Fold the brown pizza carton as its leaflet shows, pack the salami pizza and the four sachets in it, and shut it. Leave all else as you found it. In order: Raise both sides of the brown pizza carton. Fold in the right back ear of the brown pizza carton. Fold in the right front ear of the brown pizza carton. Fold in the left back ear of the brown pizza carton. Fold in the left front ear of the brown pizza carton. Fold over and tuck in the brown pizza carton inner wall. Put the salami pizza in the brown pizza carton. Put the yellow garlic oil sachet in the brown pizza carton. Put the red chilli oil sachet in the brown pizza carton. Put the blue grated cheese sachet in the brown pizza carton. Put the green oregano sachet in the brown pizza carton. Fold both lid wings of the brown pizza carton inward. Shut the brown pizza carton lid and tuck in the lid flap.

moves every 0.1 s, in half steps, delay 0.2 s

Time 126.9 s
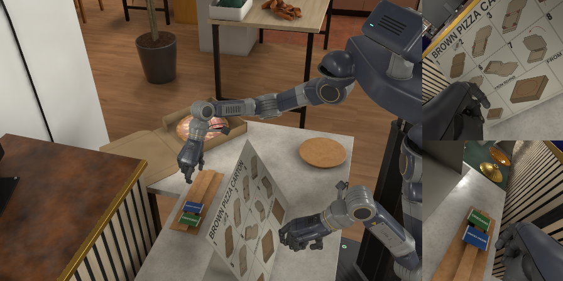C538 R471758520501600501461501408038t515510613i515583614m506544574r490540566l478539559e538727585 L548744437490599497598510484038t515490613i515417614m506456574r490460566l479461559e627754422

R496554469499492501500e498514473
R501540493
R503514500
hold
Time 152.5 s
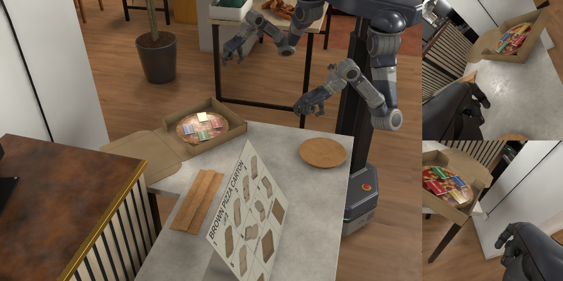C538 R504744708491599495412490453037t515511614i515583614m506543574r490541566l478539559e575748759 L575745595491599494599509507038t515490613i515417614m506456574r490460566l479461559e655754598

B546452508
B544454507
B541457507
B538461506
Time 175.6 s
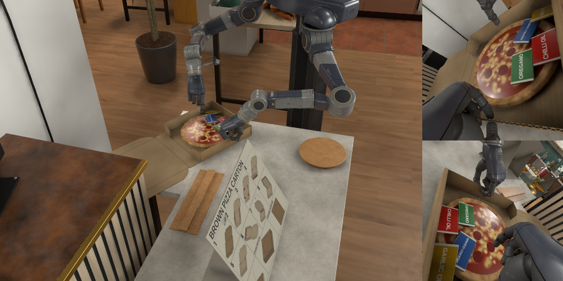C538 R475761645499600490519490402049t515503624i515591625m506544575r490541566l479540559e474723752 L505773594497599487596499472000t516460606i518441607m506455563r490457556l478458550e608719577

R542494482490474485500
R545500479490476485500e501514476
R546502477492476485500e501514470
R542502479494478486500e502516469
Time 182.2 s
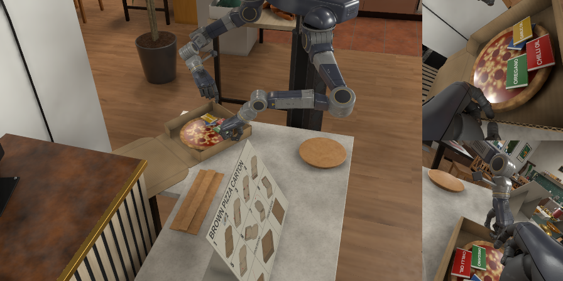C538 R484749640518595475534470411040t515509617i515584616m506544575r490541566l479540559e474726749 L505774594497599487596499472000t517461606i519440607m506455563r490457556l478458550e608719577

R401488517480550503500t500501498i500499500m501500500r500499500l500499500 L501474501t500513501i498487500m500501505r500502503l500502504
R403490516480550503500t500504499i500495499m500500499 L502452504t499519501i497484501m500502507r500503504l500501503
R401490514483550503500t500507499i501493498m500500497r500500497l500500498e529520522 L498444514t498516501i499488500m500502508r500501505l501502506
R401490509483548503500t500510499i501490498r500500497l501500497e519514509 L490446529i499495500m500500506r500501503l501501502
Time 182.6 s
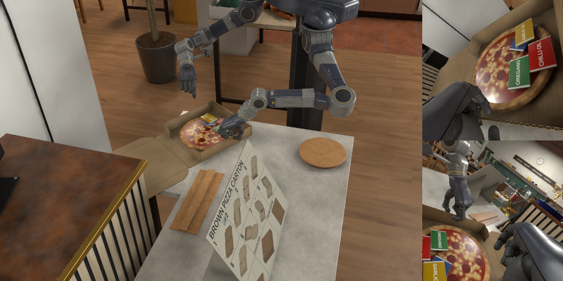C538 R462746643504591458500458409035t515512615i515581616m506544574r490540566l479539559e482731758 L506768594497599487596499472017t517474607i517428607m506456567r490459559l478459553e608717576

R405494499484540502500t500496498i500505499m500500501r500500501l500500501e505510494 L479452552t500504500m500499504l500500502e460478487
R406498486489532503500t500492499r500500502l500500502e489504476 L471458572501502501500r500500502l500500502e442484489
R410502470493522502500l500500502e472492460 L463462589r500500502l500500503e423490494
R414504457496512502500r500500501l500500501e460482446 L458466598m500500501r500500502l500500502e408494499
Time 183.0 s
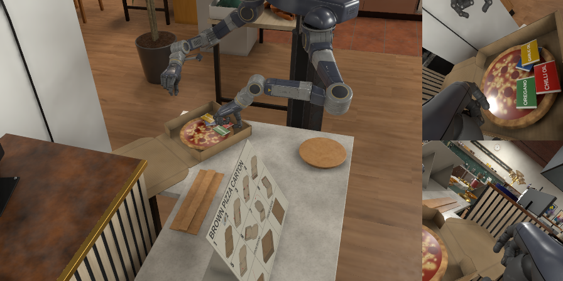C538 R440745642488586450474449418033t515514613i515580614m506544573r490540565l479539559e483733757 L501758604497599487596500471030t516484607i516422607m506456573r490460562l478460556e600712573

R418506447e457476435 L453472596501502501500r500500502l500500502e403494507
R425510440499502501500e459476423 L452480592502504504500r500500502l501500501e403496516
R439514437e469480422 L447488585500504506500r500500502
R453520436e479486420 L443494578500506506500l501501501
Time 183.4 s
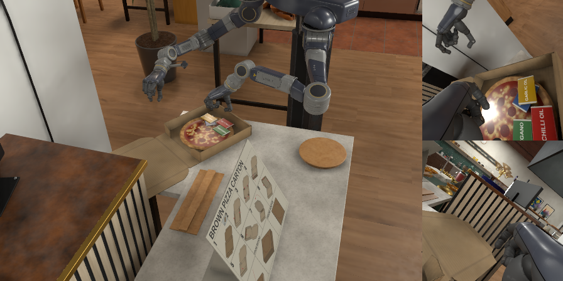C538 R421746631486585449470447421038t515511613i515583614m506544574r490540566l478539560e475729744 L491752625495599488595501470030t516484607i516423607m506456574r490460565l478460559e579711574

R467526436500500503500e489490421 L439500574502508507500
R478528441 L437504570500508508500
R493518463 L437508570500508508500
R502504486 L443508564500508508500
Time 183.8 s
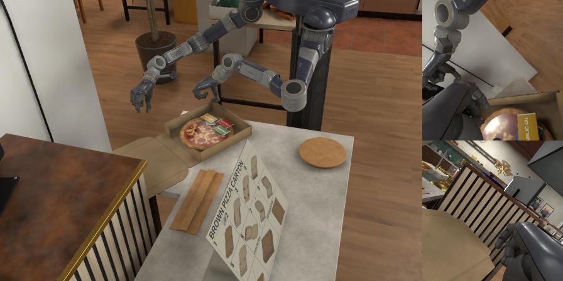C538 R412752618485585449470447421038t515510613i515583614m506544574r490540566l478539560e472726728 L477752641491599489594505465030t516484607i516423607m506456574r490460566l479461560e561711582

L464504541
hold
hold
hold
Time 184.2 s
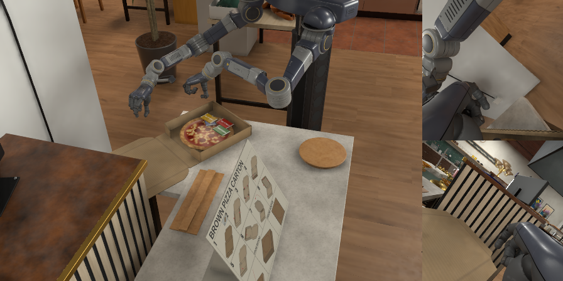C538 R412753616485585449470447421038t515510613i515583614m506544574r490540566l478539560e472726726 L468753650487599489592508462030t516484607i516423607m506456574r490460566l479461560e552712588

hold
hold
R501504501e498504496 L501504501e500500497
R503516500e498518496 L503516500e499514499
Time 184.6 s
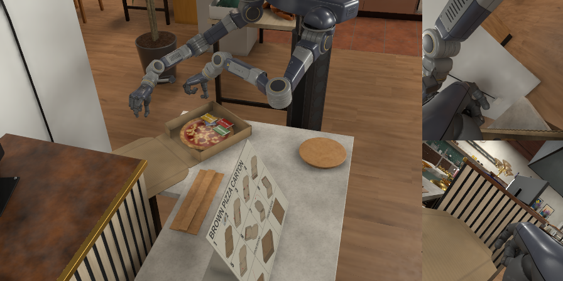C538 R412753616485585449470447421038t515510613i515583614m506544574r490540566l478539560e472726726 L468753650487599489592508462030t516484607i516423607m506456574r490460566l479461560e552712588

R503532500e498534496 L503532500e500532500
R503540500e500542497 L503540500e500542500
R503536500e500538497 L501536501e500538500
R503522500e500526497 L501524501e500526500
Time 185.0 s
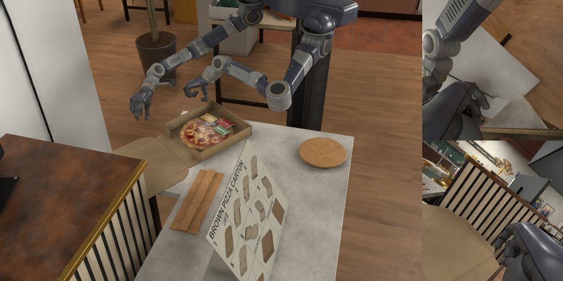C538 R412760616485585449470447421038t515510613i515583614m506544574r490540566l478539560e472733726 L468760650487599489592508462030t516484607i516423607m506456574r490460566l479461560e552718588

L503508500
R503498503
hold
hold
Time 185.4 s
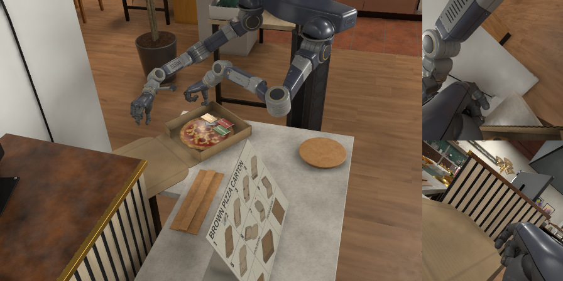C538 R412762616485585449470447421038t515510613i515583614m506544574r490540566l478539560e472736726 L468763650487599489592508462030t516484607i516423607m506456574r490460566l479461560e552721587

hold
R503524497 L503520500
R503548494 L504542498
R504560493 L503550497
R503558494 L503546497501502501500
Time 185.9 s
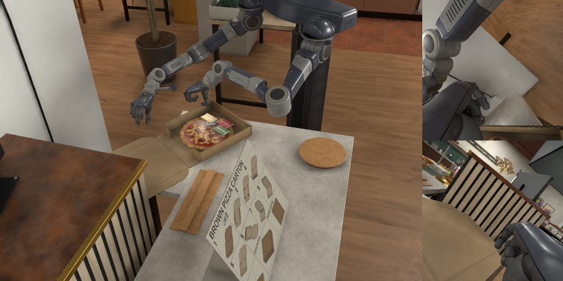C538 R412766616485585449470447421038t515510613i515583614m506544574r490540566l478539560e473738724 L468766650487599489592508462030t516484607i516423607m506456574r490460566l479461560e553724588

R504558496 L503528500
R504554496
R503532497
R503510500
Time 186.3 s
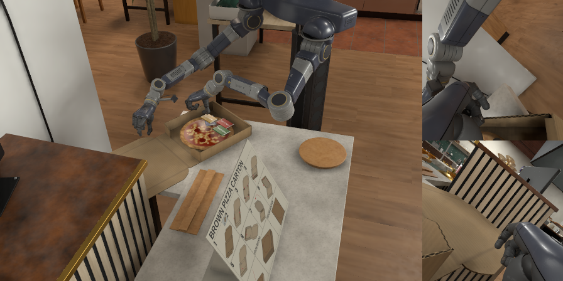C538 R413779614485585449470447421038t515510613i515583614m506544574r490540566l478539560e478743718 L469774650486599490592509461030t516484607i516423607m506456574r490460566l479461560e555728589

hold
hold
hold
hold
R501496501
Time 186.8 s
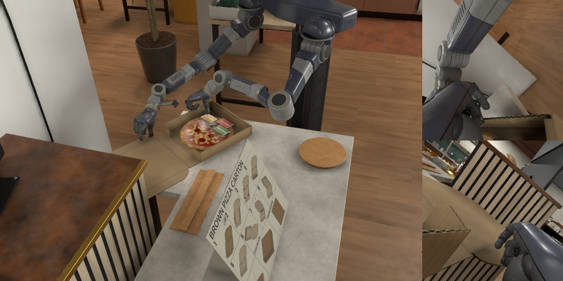C538 R412782614485585449470447421038t515510613i515583614m506544574r490540566l478539560e478744718 L469774650486599490592509461030t516484607i516423607m506456574r490460566l479461560e555728589

Lm499500501
R503496500
R503496500
hold
R503498500 Lt500498499i500504500
R502498489 Lt501496499i501505500m501500500
R501498476 Lt501495499i501505500
R501498470 Lt501495500i501505500
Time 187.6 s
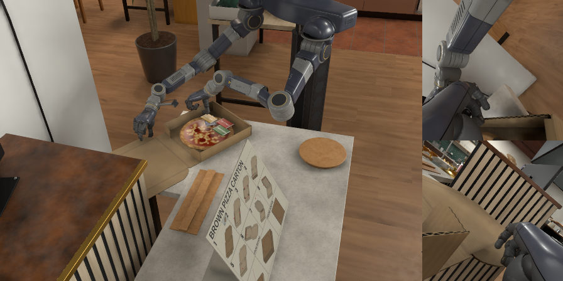C538 R412782613485584449470447421038t515510613i515583614m506544574r490540566l478539560e478743716 L469774650486599490592509461026t516482607i516426607m506457575r490460566l479461560e555728589

R501498473 Li500505500
R501496473 Li500505500
R501498473 Lt500498500i500505500
R502496483 Lt500497500i501505500
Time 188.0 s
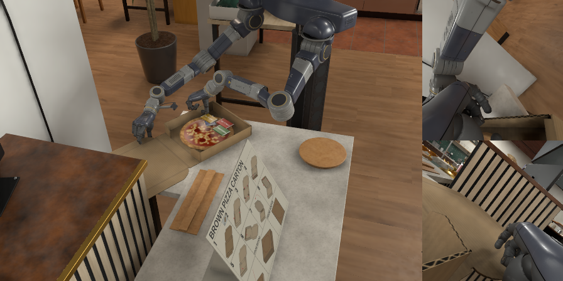C538 R412782607485585449470447421038t515510613i515583614m506544574r490540566l478539560e478740709 L469774650486599490592509461018t517478607i517432608m506457574r490460566l479461560e555728589

R504498496 Lt500496500i500505500
Lt500496500i500505500
Lt501496500i501505500
Lt501496500i501505500
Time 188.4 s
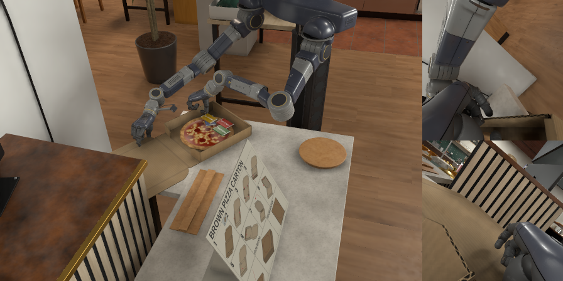C538 R412782604485585449470447421038t515510613i515583614m506544574r490540566l478539560e478739706 L469774650486599490592509461012t517474607i518438608m506457574r490460566l479461560e555728589

Lt500496500i500505500
Lt500496500i500505500
Lt500496500i501505500
Lt500496500i500500499
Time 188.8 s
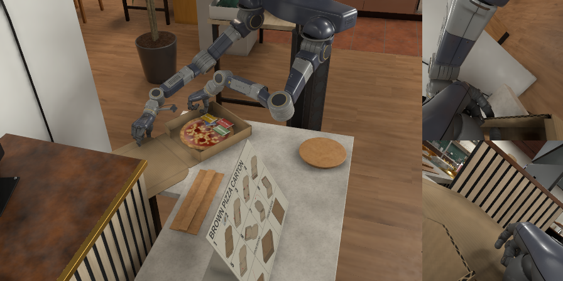C538 R412782604485584449470447421038t515510613i515583614m506544574r490540566l478539560e478739706 L469774650486599490592509461004t517469607i518443608m506457574r490460566l479461560e555728589

Lt500496499i500499499
Lt500496499
Lt500496500
hold
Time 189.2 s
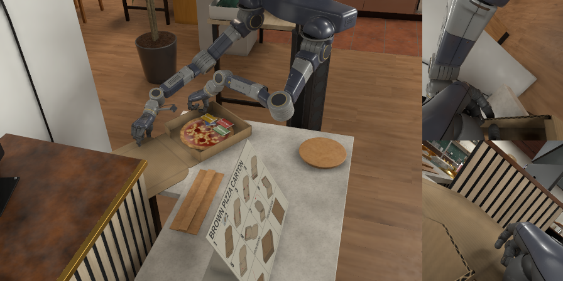C538 R412782604485584449470447421038t515510613i515583614m506544574r490540566l478539560e478739706 L469774650486599490592509461000t518464606i519443608m506457574r490460566l479461560e555728589

Lt500497500
R501494501 Lt500497500
R501476501 L501502499t500498498i500504498l500500499
R503460503499498501500e485488519 L501504499t501489493i502512494m500500497r500500498l500500498
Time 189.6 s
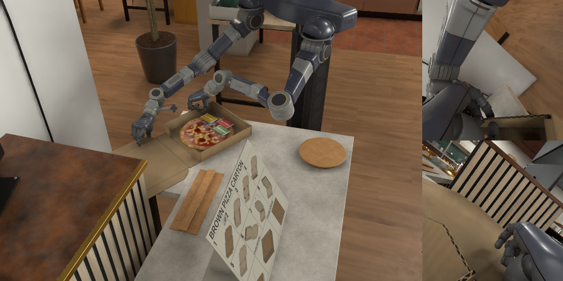C538 R412782604485585449470447421038t515510613i515583614m506544574r490540566l478539560e478739706 L469774650486599490592509461000t517461607i518442608m506457574r490460566l479461560e555728589

R510460504495488511500 Lt503482487i504518488r500500497l501500497
R514466505488476522500 Lt504479485i505520486m500500497
R513470507485470527500t499501500 Lm500500497r500500497l501500497
R513470507488470530500 Lm500500497r500500497
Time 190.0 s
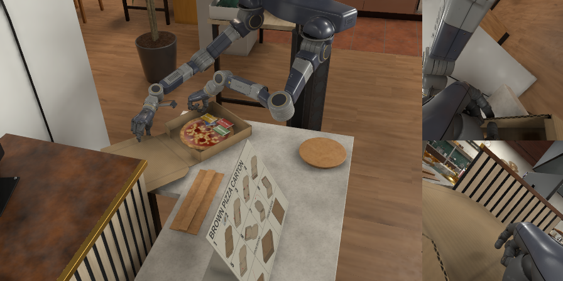C538 R413775605483581444482441421038t516510614i515583614m506544574r490540566l478539560e477739710 L468774650486599490592509461000t516461606i519443607m507456571r490460563l479461557e555728589

R511468505491468530500 Lm500500497l500500497
R509466505494468530500 Lm500500497r500500497
R510464504495468531500t498502499
R511468505498470528500 Lm500500497r500499497l500499498
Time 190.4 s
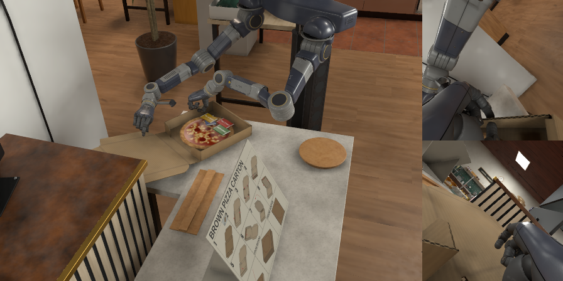C538 R415768605480571433514434426039t516510614i515583614m506544574r490540566l478539560e477737707 L469773650486599490591509460000t516461606i519444607m507456568r490460560l479461554e555728588

R507478504499480518500
Rt498502499 Lt506479485m500500497
Rt498502499 Lm500499498r499499499l500499499
hold
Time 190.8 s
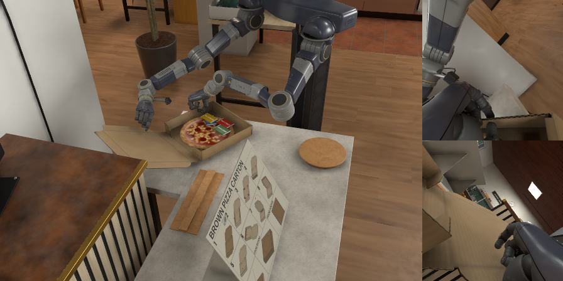C538 R416764605480567428534436431038t516510613i515583614m506544574r490540566l478539560e474731704 L469773650486599490591509461000t516460606i519444607m507456565r491459558l479460552e555728588

R503492503503498503500
R504470501505488515500 Lr500499499l500499499
R506444500505476530500
R507432498507470534500
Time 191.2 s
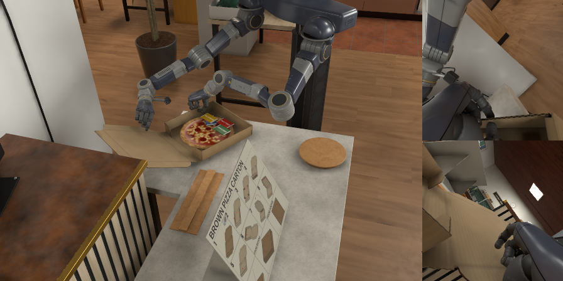C538 R416762605480567429540439431037t515511613i515583614m506544574r490540566l478539560e474730703 L469773650486599490591509461000t516460606i519444607m507455563r490458557l478459552e555728588

R508432500510472534500
R511428502510478534500
R513426507511482532500
R514428511512486528500t499501500
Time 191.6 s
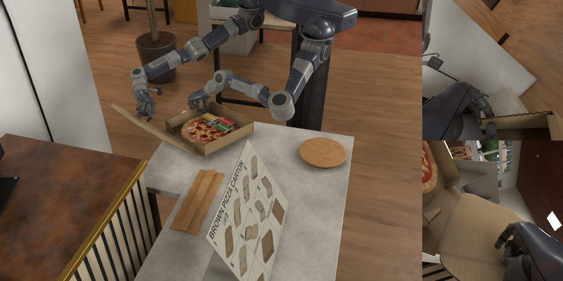C538 R417747605477565428567456440037t514511613i515583614m506544574r490540566l478539560e470718701 L469773649486599490592509461000t515460606i519444607m507455563r490458556l478458551e555728588

R517426511512488528500e482472527
R519426512512490528500
R522428515511492527500t501500500
R523428516512494525500
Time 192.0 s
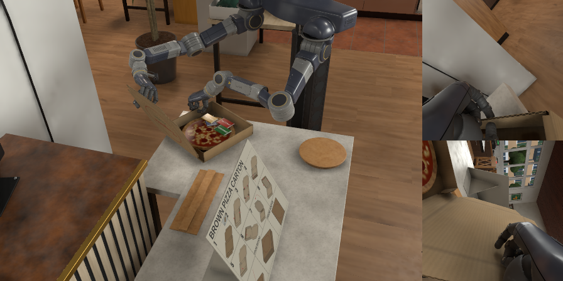C538 R420732607470566431580478444037t513512613i515583614m506544574r490540566l478539560e466714707 L469774649486599490592509461000t515460606i519444607m507455563r490458556l478458551e555728588

R525430518512496525500
R525430518511496527500t501500500
R525436518511496524500
R517460511506498514500
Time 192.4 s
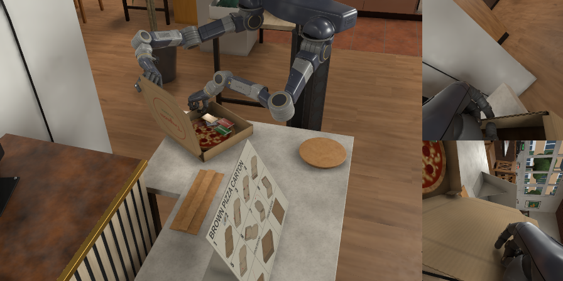C538 R424717610459564435584499446037t514511613i515583614m506544574r490540566l478539560e463708713 L469774649486599490592509461000t515460606i519444607m507455563r490458556l478458551e555728588

Lt508479485r500499499
R501498501
Re499492499
hold
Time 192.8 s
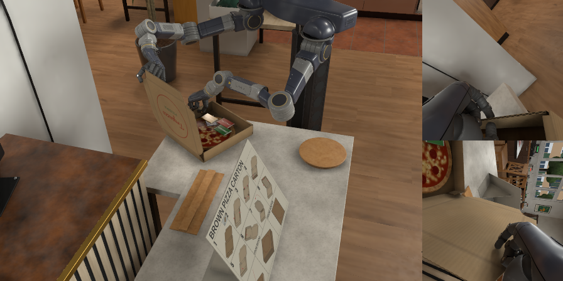C538 R425712612456563437584505447037t515511613i515583614m506544574r490540566l478539560e463706714 L469774649486599490592509461000t515460606i519444607m507455563r490457556l478458551e555728588

Rt501499501
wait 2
R504500501
hold
R503500503
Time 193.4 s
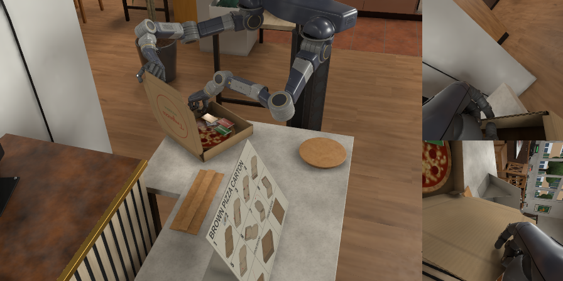C538 R426711612456563436584505447038t515510614i515583614m506544574r490540566l478539560e462705715 L469774649486599490592509461000t515460606i519444607m507455563r490457556l478458551e555728588

Rt501501499
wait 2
Rt500501500 Lt505489493i502510494
Lt500499500i500501500
Lt500502500i500499500
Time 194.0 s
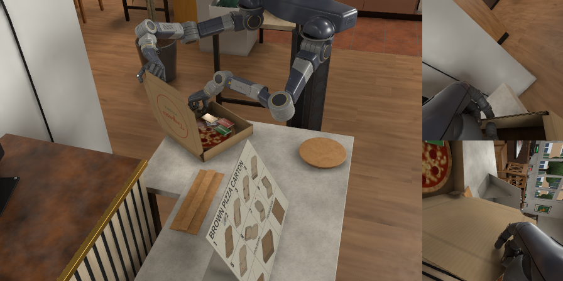C538 R426712612456563436584505447037t515511613i515583614m506544574r490540566l478539560e462705715 L469774649486599490592509461000t515460606i519444607m507455563r490457556l478458551e555728588

Lt500503500i500497500
Lt500505500i499495500
Lt501509500i499492500m500501503r500501502l500501501
Lt501515501i498485500m500500506r500502506l501503503
Lt499522505i497479505m500502507r500501504l501502505
